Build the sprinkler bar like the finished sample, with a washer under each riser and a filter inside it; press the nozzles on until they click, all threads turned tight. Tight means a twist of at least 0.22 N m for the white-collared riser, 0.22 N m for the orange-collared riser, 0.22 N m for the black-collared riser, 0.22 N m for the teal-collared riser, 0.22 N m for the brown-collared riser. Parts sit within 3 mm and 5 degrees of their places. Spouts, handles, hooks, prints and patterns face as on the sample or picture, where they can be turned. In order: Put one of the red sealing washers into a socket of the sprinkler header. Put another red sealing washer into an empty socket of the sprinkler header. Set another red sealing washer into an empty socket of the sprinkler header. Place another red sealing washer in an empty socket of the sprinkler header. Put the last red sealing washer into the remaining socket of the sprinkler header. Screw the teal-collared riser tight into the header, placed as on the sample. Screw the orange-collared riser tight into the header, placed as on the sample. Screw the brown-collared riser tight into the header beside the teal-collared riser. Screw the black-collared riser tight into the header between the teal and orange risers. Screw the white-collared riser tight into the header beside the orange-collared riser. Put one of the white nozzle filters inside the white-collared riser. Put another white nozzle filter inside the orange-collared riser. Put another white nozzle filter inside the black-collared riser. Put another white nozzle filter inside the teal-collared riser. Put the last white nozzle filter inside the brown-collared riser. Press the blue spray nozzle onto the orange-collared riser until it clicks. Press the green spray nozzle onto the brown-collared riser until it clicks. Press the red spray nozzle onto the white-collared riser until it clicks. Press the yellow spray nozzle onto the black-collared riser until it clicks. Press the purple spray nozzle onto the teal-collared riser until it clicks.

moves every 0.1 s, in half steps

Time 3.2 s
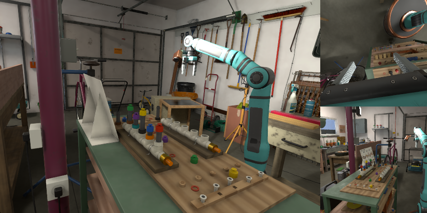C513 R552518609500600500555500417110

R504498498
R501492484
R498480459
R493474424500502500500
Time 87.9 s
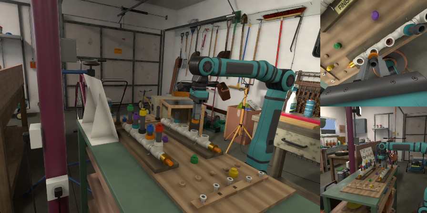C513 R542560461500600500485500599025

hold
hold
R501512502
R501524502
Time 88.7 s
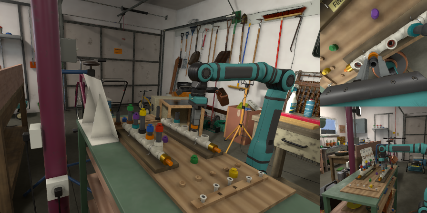C513 R542567461500600500485500599025

R503512501
R503508501
R501504502
hold
hold
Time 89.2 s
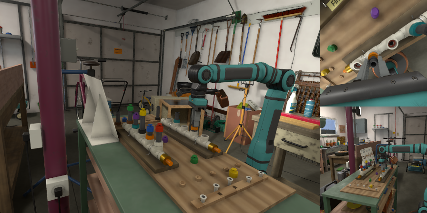C513 R542569461500600500485500599025

R500500500500546500500
R500500500500590500500
R501500502500622500500
R501500502500630500500
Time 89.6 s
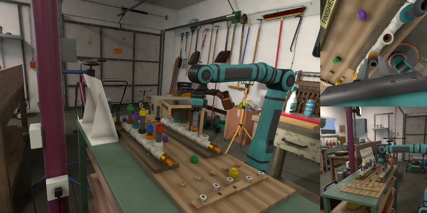C513 R542569461500600500528500596025

R501500502500632500500
R501500502500632500500
R501500502500632500500
R501500502501632502500
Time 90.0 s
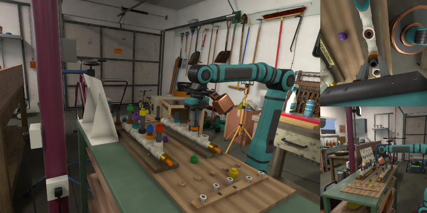C513 R542569461500600500589500545025

R503500501501632502500
R503500501501632502500
R503500501500632500500
R504500503500632500500
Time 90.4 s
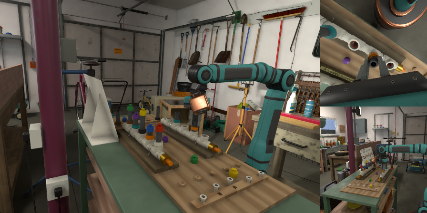C513 R542569461500600500597500475025

R504500503501632502500
R504500503501632502500
R503500501500630500500
R503500501500630500500
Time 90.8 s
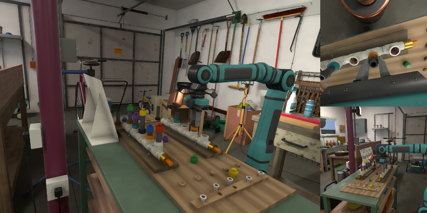C513 R542569461500600500539500408025

R503500501501632502500
R503500501501632502500
R503500501500632500500
R503500501502630499500
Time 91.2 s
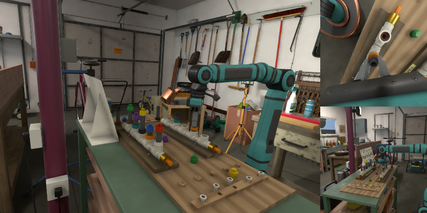C513 R542569461500600500459499409025

R503500501502630499500
R503500501500630500500
R503500501500632500500
R503500501500632500500
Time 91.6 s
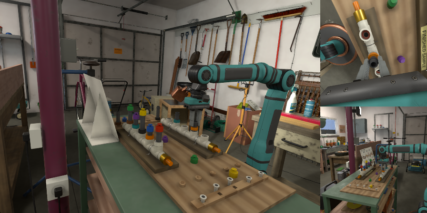C513 R542569461500600500405499467025

R503500501500630500500
R502500499499630498500
R502500499499630498500
R502500499500624500500
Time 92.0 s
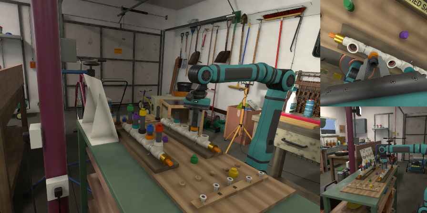C513 R542569461500600500412500547025

R502500499500586500500
hold
hold
hold
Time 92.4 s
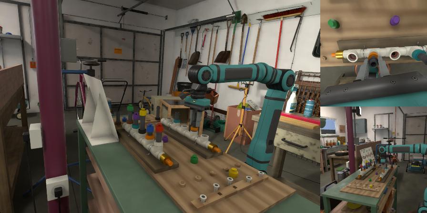C513 R542569461500600500435500576025

hold
R503498501500500500500
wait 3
R502498499500456500510
R502498499500412500500
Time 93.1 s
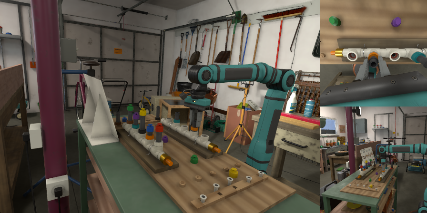C513 R542569461500600500425500566035

R502498499500382500500
R503498501500374500500
R503498501500370500500
R503498501500370500500
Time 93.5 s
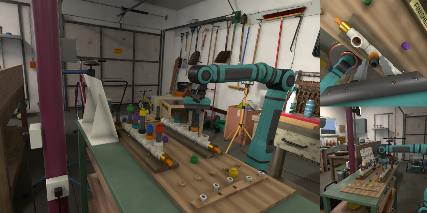C513 R542569461500600500400500494035

R501498502500370500500
R501498502500370500500
R501498502498370501500
R503498501498370501500
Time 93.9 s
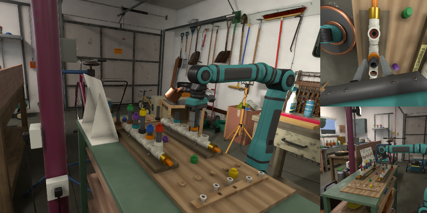C513 R542569461501600500436501423035

R503498501498370501500
R503496501498370501500
R503498501498370501500
R503498501498370501500
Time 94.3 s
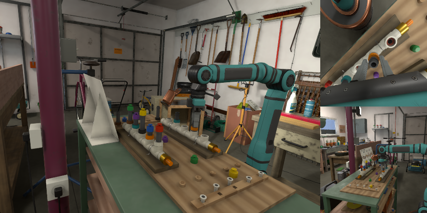C513 R542569461500600500512500401035

R503498501500370500500
R500498500500370500500
R500498500500370500500
R501498502498370501500
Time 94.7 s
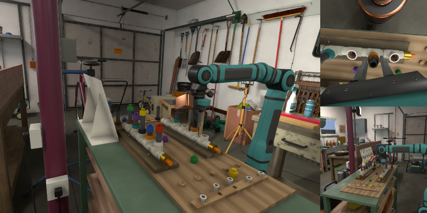C513 R542569461500600501574500433035

R503498501498370501500
R503498501500370500500
R503498501500368500500
R501498502501368497500
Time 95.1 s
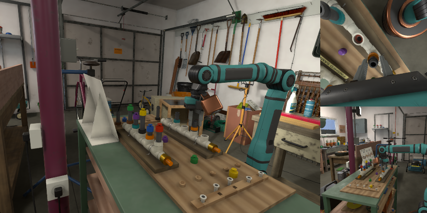C513 R542569461499600500598501519035

R501498502499370498500
R500498500500376500500
R503498501500412500500
R503498501502454499500
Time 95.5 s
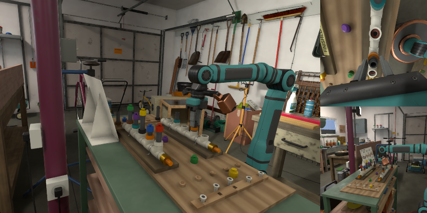C513 R542569461499600500567501574035

hold
hold
hold
R503498501500546500485
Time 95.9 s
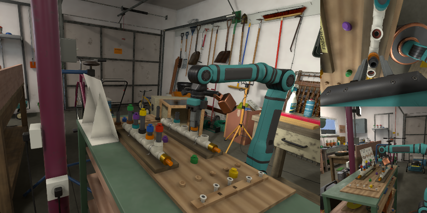C513 R542569461500600500564500577035

R503498501500590500500
R503498501498622501500
R503498501498630501500
R503498501500630500500
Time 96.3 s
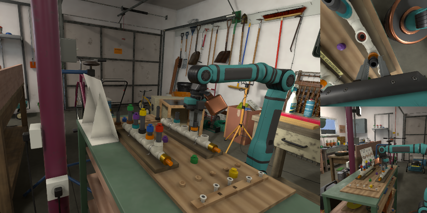C513 R542569461500600500599500515026

R503498501500630500492
R503498501501630502500
R503498501501632502500
R503498501501630502500
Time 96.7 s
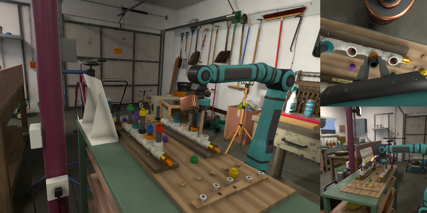C513 R542569461500600500585500447026

R503498501501630502500
R503498501500630500500
R503498501500630500500
R503498501500630500500
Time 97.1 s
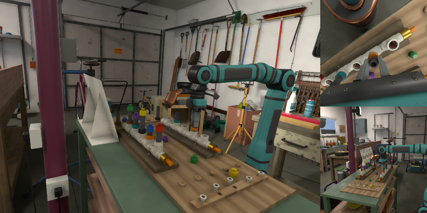C513 R542569461500600499509499400026

R503498501502630499500
R503498501502632499500
R503498501502632499500
R504498500502630499500
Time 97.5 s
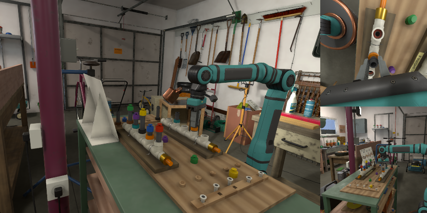C513 R542569461500600499433499426026

R504498500502630499500
R503498501500630500500
R503498501500630500500
R503498501499630498500
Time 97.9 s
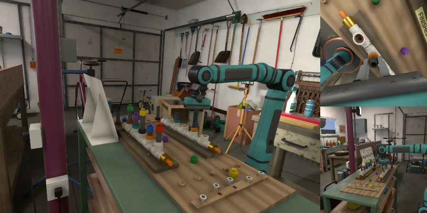C513 R542569461499600500401499487026

R503498501499630498500
R503498501499630498500
R503498501499624498500
R503498501499586498500
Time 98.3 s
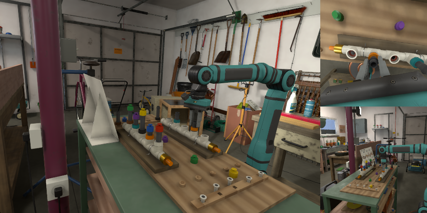C513 R542569461499600500428500569026

hold
hold
hold
hold
R503498501500456500510
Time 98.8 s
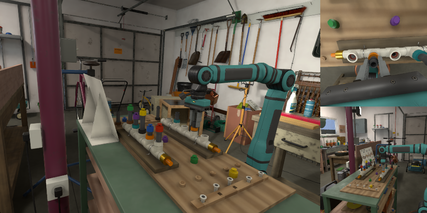C513 R542569461500600500435500576026

R503498501500410500500
R502498499499378498500
R502498499499370498500
R502498499500370500500
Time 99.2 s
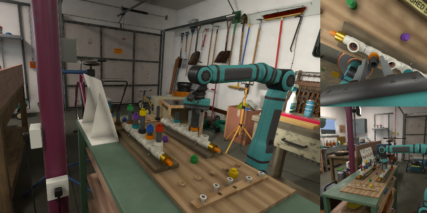C513 R542570461501600500402501522036

R503496501501370502500
R503496501501370502500
R501498502500370500500
R501498502500370500500
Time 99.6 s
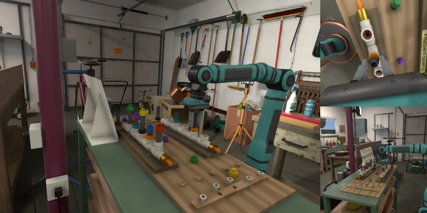C513 R542569461500600500417501444036

R501498502498370501500
R503498501498370501500
R503498501498370501500
R503498501498370501500
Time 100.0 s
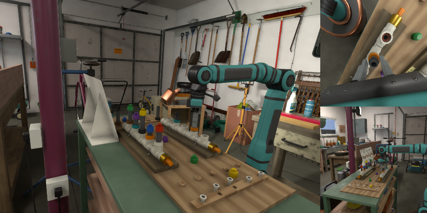C513 R542569461500600500474500403036

R503498501498370501500
R503498501500370500500
R503498501500370500500
R500498500500370500500
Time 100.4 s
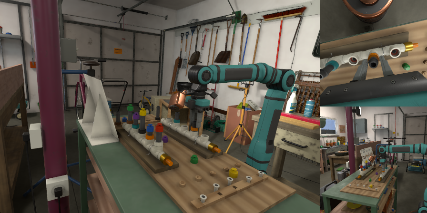C513 R542569461500600501561500421036

R501498502498370501500
R501498502500370500500
R503498501499370498500
R502498499499370498500
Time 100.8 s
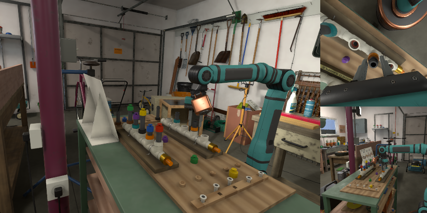C513 R542569461500600500600501490036

R501498502499370498500
R501498502500370500500
R503498501500378500500
R502498499500416500500
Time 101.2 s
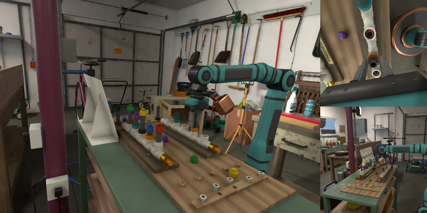C513 R542569461500600500576500565036

R503498501500458500500
hold
hold
hold
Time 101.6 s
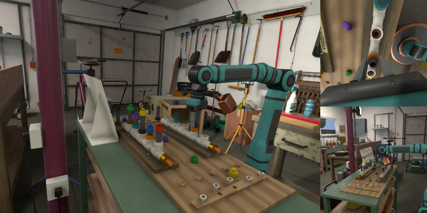C513 R542569461500600500563500578036

R500498500500546500484
R500498500500590500500
R503498501500622500500
R503498501500630500500
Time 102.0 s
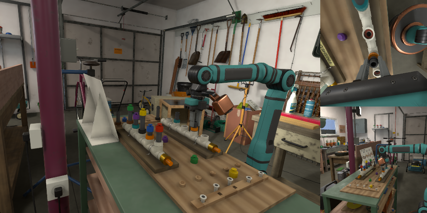C513 R542569461500600500590500544026

R503500501500630500492
R503500501500630500500
R503500501500630500500
R503500501500632500500
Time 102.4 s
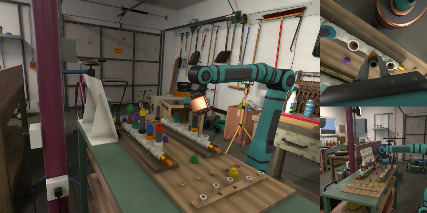C513 R542570461500600500594500465026

R503500501500632500500
R503500501500630500500
R503500501500630500500
R503500501500630500500
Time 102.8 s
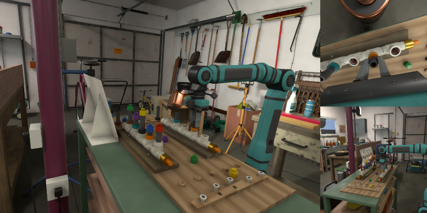C513 R542570461500600500538500408026

R503500501500630500500
R503500501500630500500
R503500501500630500500
R503500501500630500500
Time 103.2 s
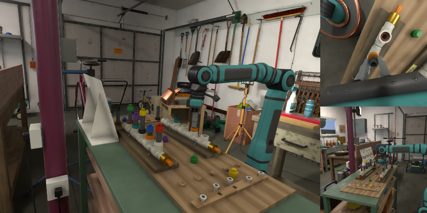C513 R542570461500600500459500409026

R503500501500630500500
R503500501500630500500
R503500501500630500500
R503500501500630500500
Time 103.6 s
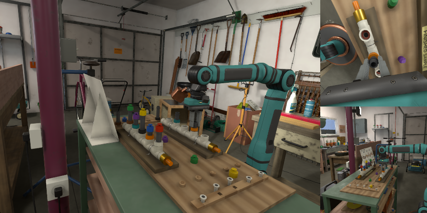C513 R542570461500600500405500467026

R503500501500632500500
R503500501500632500500
R502500499500630500500
R502500499500622500500
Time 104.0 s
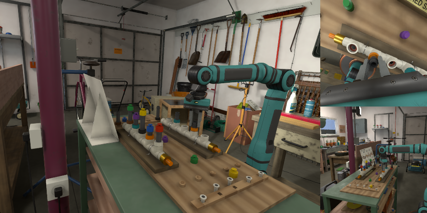C513 R542570461500600500407500538026

R503500501500584500500
R503500501500542500500
hold
hold
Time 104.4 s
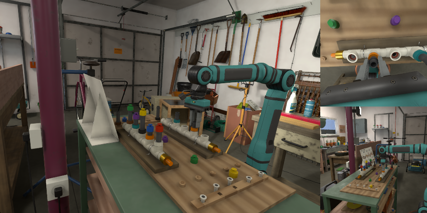C513 R542570461500600500435500576026

hold
R503498501500454500510
R503498501500410500509
R503498501500378500500
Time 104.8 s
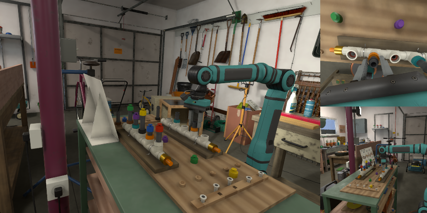C513 R542570461500600500419500559035

R500498500500370500500
R500498500501370502500
R502498499501370502500
R503496501501370502500
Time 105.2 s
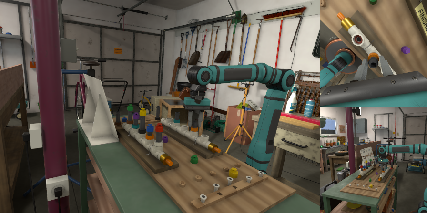C513 R542570461500600500402500482035

R503496501500370500500
R501498502498370501500
R503498501498370501500
R503498501498370501500
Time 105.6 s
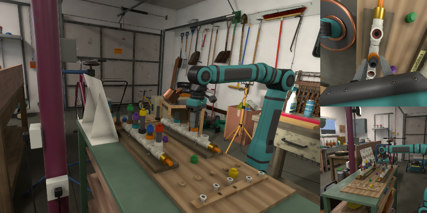C513 R542570461500600500446500416035

R503498501500370500500
R501498502500370500500
R501498502500370500500
R503498501498370501500
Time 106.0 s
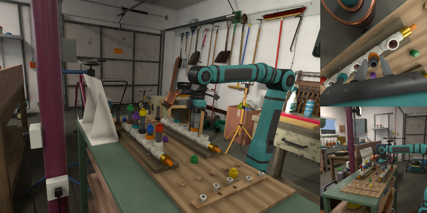C513 R542570461500600501524501403035

R503498501498370501500
R503498501498370501500
R501498502499370498500
R501498502499370498500
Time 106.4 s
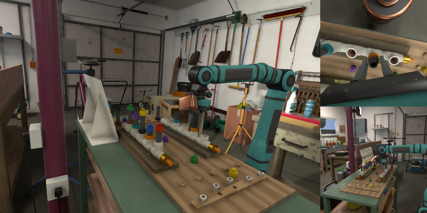C513 R542570461500600500587500451035

R500498500500370500500
R503498501500370500500
R503498501500370500500
R503498501499370498500
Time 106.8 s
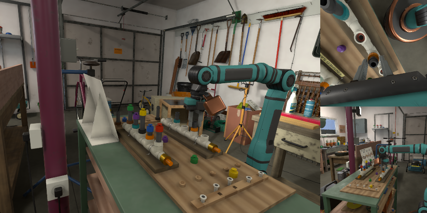C513 R542570461499600500598500520035

R500498500499378498500
R500498500500416500500
hold
R503498501502488499500
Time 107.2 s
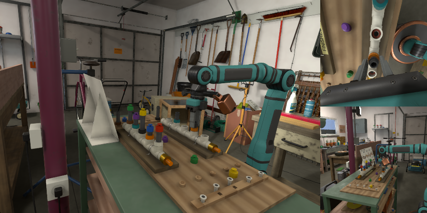C513 R542570461500600500564501577035

hold
hold
R503498501500546500465
R503500501500592500500
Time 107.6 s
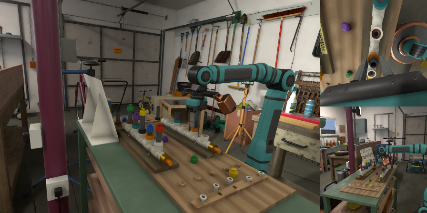C513 R542570461500600500568500573028

R503502501500624500500
R503502501501630502500
R503504501501630502500
R503504501500630500500
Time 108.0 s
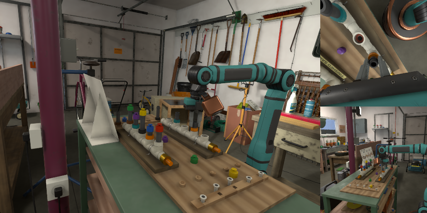C513 R542570461500600500600500504026

R503506501498632501500
R503506501501632502500
R503506501501632502500
R503506501501630502500
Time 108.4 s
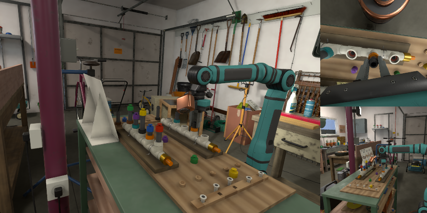C513 R542570461500600500571500429026

R503506501501630502500
R503506501501630502500
R503506501500632500500
R503506501502632499500
